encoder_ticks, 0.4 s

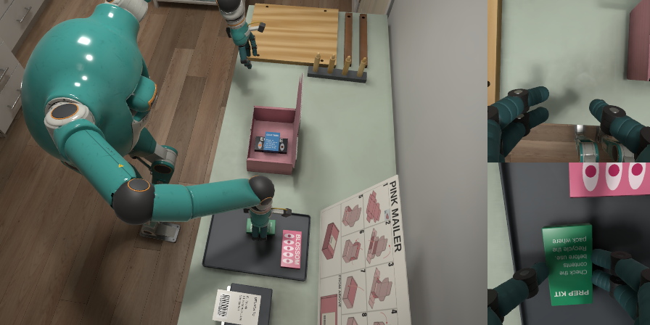R joints 114 69 -111 85 -72 61 -59, 562 -309 28, 2 1 -100, 5 -100 -1, 39, tips 0 -28 145, 12 29 146, -12 29 146. L joints 141 83 -116 128 -87 64 -21, 455 231 161, 26 0 -97, 0 -100 0, 40, tips 0 29 145, 12 -28 147, -12 -28 146. Torso joints 422. Base. Camera 608 -722 1095, -10 50 -86, 99 15 -3
3346,2828,782,3018,1227,2746,1373,39,0,-28,145,12,29,146,-12,29,146,3656,2996,724,3500,1063,2774,1806,40,0,29,145,12,-28,147,-12,-28,146,422,0,0,2048

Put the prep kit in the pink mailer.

3435,2837,811,3105,1232,2822,1474,25,0,-13,141,12,16,143,-12,18,144,3656,2995,724,3499,1063,2773,1805,40,0,29,146,12,-27,147,-12,-27,146,423,0,0,2048
